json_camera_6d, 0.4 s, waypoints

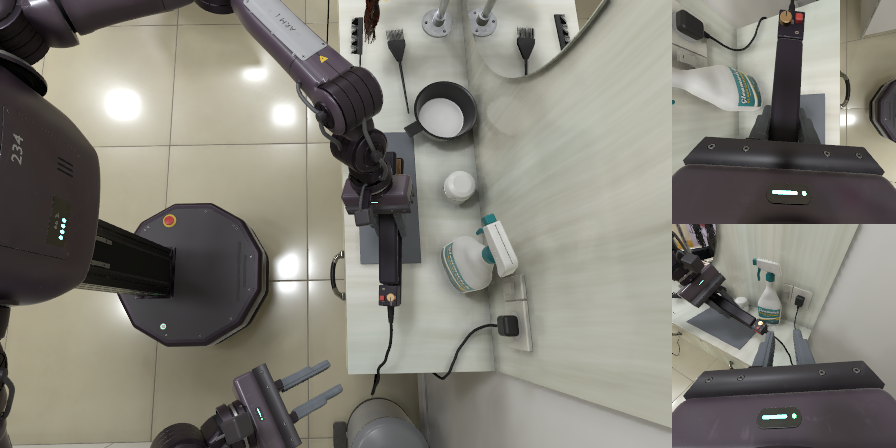R -13 221 618, 84 -30 45, 48 80 -37, 26. L 102 10 796, 33 60 73, -92 1 40, 34. Camera 925, 0 -21 -98
{"right": {"position": [-0.013, 0.221, 0.618], "rotation": [0.247, -0.525, -0.815, 0.480, 0.797, -0.368], "gripper": 0.026}, "left": {"position": [0.102, 0.010, 0.796], "rotation": [-0.234, 0.797, -0.557, -0.915, 0.012, 0.402], "gripper": 0.034}}

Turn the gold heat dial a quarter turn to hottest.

{"right": {"position": [0.009, 0.224, 0.649], "rotation": [0.278, -0.706, -0.652, 0.475, 0.690, -0.546], "gripper": 0.026}, "left": {"position": [0.094, 0.069, 0.755], "rotation": [-0.363, 0.824, -0.435, -0.773, -0.005, 0.635], "gripper": 0.000}}
